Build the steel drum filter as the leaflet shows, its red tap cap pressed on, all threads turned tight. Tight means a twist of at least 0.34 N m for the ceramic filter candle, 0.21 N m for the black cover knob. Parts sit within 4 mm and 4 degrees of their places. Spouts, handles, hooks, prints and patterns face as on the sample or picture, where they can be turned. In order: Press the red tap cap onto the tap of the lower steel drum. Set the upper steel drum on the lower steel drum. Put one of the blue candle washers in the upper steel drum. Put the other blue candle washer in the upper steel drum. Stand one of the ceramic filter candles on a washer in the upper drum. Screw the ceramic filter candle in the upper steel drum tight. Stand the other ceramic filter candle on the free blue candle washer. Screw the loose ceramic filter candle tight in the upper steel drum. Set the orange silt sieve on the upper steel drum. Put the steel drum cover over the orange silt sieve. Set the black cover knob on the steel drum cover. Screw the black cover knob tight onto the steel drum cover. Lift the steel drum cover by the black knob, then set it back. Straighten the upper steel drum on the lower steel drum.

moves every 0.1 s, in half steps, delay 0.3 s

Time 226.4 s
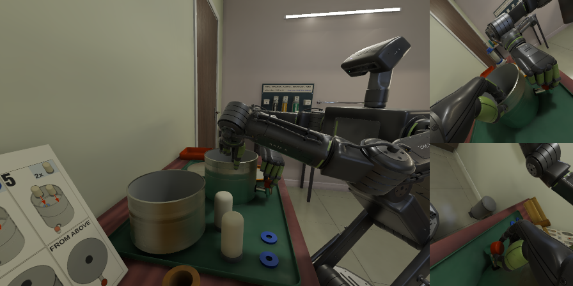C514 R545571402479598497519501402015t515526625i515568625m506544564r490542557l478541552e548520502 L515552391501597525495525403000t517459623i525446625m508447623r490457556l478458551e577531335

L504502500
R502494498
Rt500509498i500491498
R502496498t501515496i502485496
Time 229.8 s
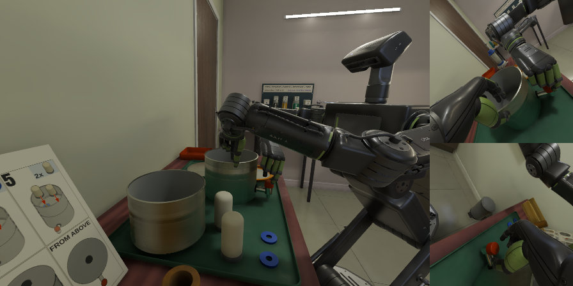C514 R545565402478598497519501402027t515518624i515576625m507544574r490540566l479539559e548515502 L515546391501597525494526403026t515474624i524433625m506433625r490460566l479461559e577526335

R502462500e500464500 L504462498e500462502
R502458500e500460498 L504458498e500460502
R502456500e500458498 L502456498e500456502
R504462500e500464498 L502462500e500462504
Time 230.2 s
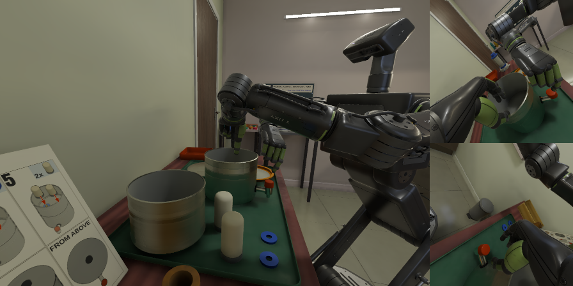C514 R545555402478598497519501402027t515518624i515576625m507544574r490540566l479539559e548505502 L515536391501597525494525403026t515474624i524433625m506433625r490460566l479461559e577516336

R504458498e498462498 L504460500e498460502
R502456498e498458498 L504456500e500458502
R502454500e500456498 L504452498e498454502
R504460500e500462498 L504460500e498460504
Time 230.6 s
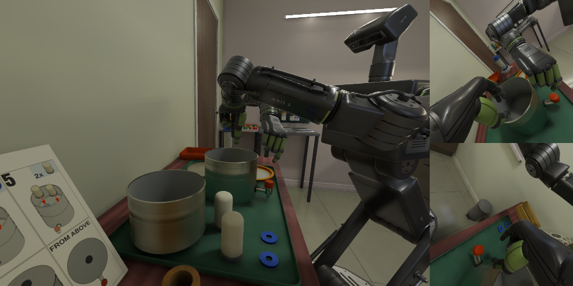C514 R545546402478598497519501402027t515518624i515576625m507544574r490540566l479539559e548497502 L515528391501597525495525403026t515474624i524433625m506433625r490460566l479461559e577508336

R504464500e498464498 L504464500e498462504
R502470498e498466498 L504470500e500466502
R502482500e498478498 L502480498e500478502
hold
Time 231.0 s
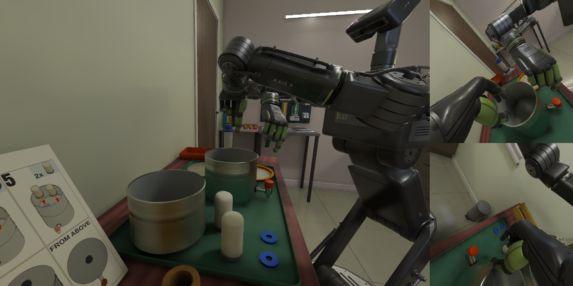C514 R545537402478598497519501402027t515518624i515576625m507544574r490540566l479539559e548488502 L515519391501597525494525403026t515474624i524433625m506433625r490460566l479461559e577499335

R504498500
hold
hold
hold
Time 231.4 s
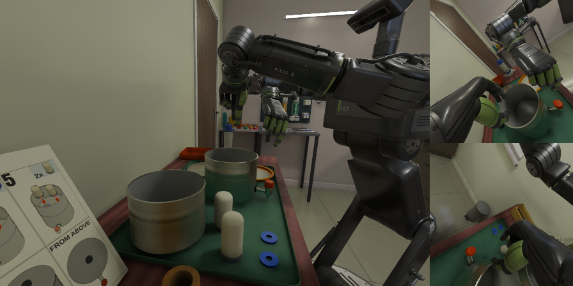C514 R545534402478598497519501402027t515518624i515576625m507544574r490540566l479539559e548483502 L515515391501597525495525403026t515474624i524433625m506433625r490460566l479461559e577494335

Li500499500
Lt499507501i500490502m500495501r500500503l500500501
Lt499521502i499477502m500482502r500501521l501503511
Lt500532500i498468499m499473502r497478548l499493535
Lt501530497i497475497m498471500r495449552l495463547
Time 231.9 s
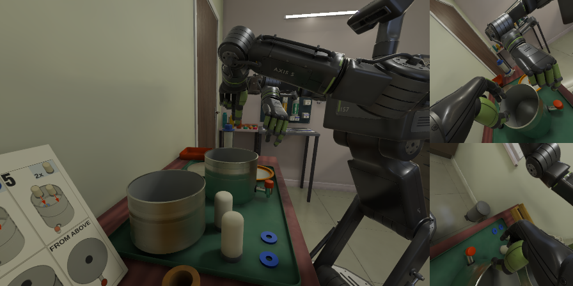C514 R545533402478598497519501402027t515518624i515576625m507544574r490540566l479539559e548483502 L515515391501597525494525403027t515474624i524432625m506433625r490460566l479461559e577494335

Li498484497m498477498r497436532l490436531
Lt500509498r500453508l493443508
Ll498468494
Lr501492498l501490495
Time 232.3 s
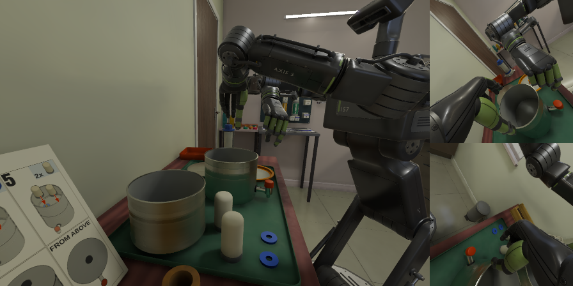C514 R545533402478598497519501402027t515518624i515576625m507544574r490540566l479539559e548483502 L515515391501597525494525403091t515507624i522399625m505403627r486428621l476442605e577494335

Ll501497498
R500494502500502500500 L502500498500496500500t500490501i500510501m500511500r500510500l500509504
R496488510500508500500 L500504496500488500500t500483501i500512501m500512500r500512500l500511505
R489480528498518498500 L494510492500476498500i500513500m500512500r500511500l500512504
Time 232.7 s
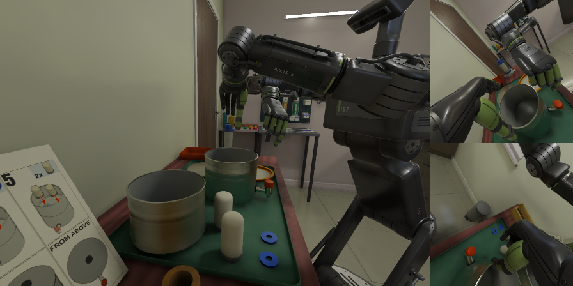C514 R545533402478598497519501402027t515518624i515576625m507544574r490540566l479539559e548483502 L515515391501597525494525403096t515512623i521395624m504394625r487394622l472398604e577494335

R479474553498534494500 L486516488498462496500t500487500i500511500m500512500r500511500l500513501
R470468573498546492500 L480522485498450494500t500486500i500512500m500512500r500512500l500512500
R464466583496552492500 L478526485498442494500t500485500i500512500m500512500r500511500l500511500
R462466585496554492500 L478526483496440496500t500488500i500512500m500512500r500512500l500504500e523508459
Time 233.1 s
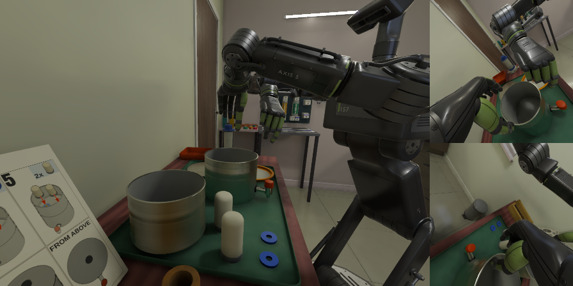C514 R543531407480598498509500400027t515518624i515576625m507544574r490540566l479539559e550482506 L513517390499597525507525403074t515496624i521409625m504407625r487406622l473412609e579496332

R460464585496554492500 L476526483496442496500t500491500i500511500m500512500r500512500l500505500e521498465
R460466583498554492500 L476526481498442496500t500499500i500502500m500501500r500507500l500500499
R460466583498554492500 L476526481498440494500t501484497i500509499m500504499r500506500l500502500
R460466585496554492500 L476526483498440494500t500499500i500502500m500501500l500501500
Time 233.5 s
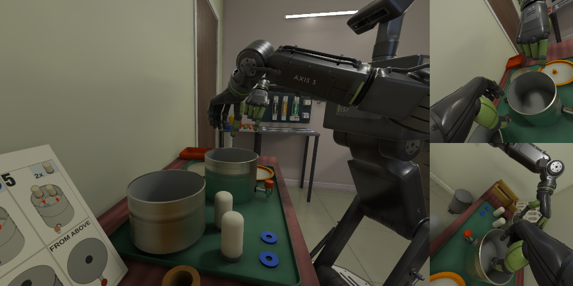C514 R534524425486599501470497405027t515518624i515576625m507544574r490540566l479539559e560481521 L507523386494598520548521415042t515481624i521424626m504422625r487421622l473424609e584499324

R460464587496554492500 L474524485496440494500t501486497i499510498m500507499
R464466583498554492500 L476524485496442494500t499506501i500499500m500503500
R466466579498550494500 L476526483496440496500
R470472567498542494500 L474526481496440496500
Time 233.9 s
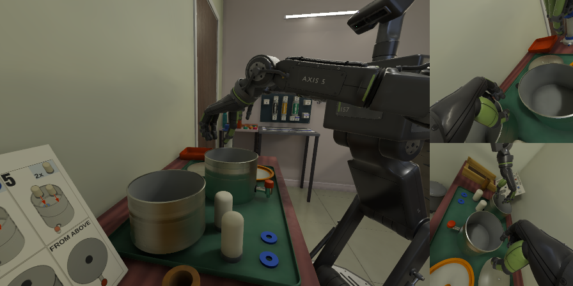C514 R526517444493600502434497425027t515518624i515576625m507544574r490540566l479539559e571481531 L501529382490598514581516443028t515472623i521431625m504427625r487429622l472427609e586498319

R479480545500530496500e512492508 L474526481498440496500
R489488524500518498500 L474526483498440494500
R498492508 L474526483496440494500
L474524483496442496500e470496561
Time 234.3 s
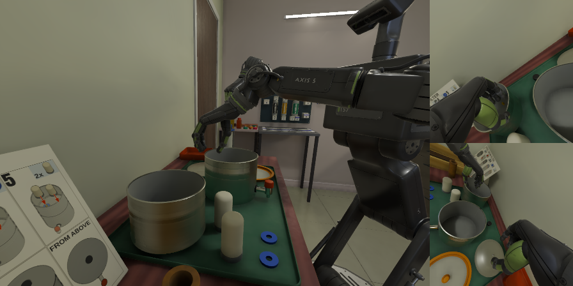C514 R518511460499600501413499452027t515518624i515576625m507544574r490540566l479539559e577482536 L495535379489599507598512483031t515476624i521430625m504430625r487429622l472427609e584497323

R504498498 L476524485496444496500e472498567
L480520485498450496500e476500565
L488516490498466496500e485502550
L496506492498480498500e491500532
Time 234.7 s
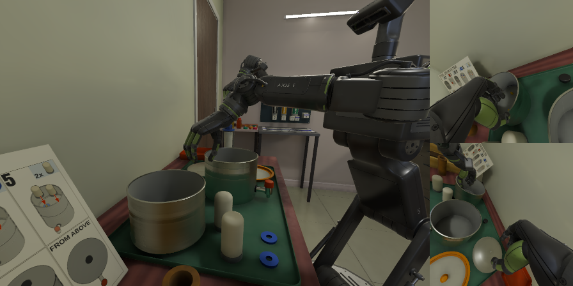C514 R517510463499600501410500456027t515518624i515576625m507544574r490540566l479539559e578481537 L489542375492600500596508526032t514477624i521430625m504430625r487429622l472427609e579497333

L500500496
hold
L504498498
hold
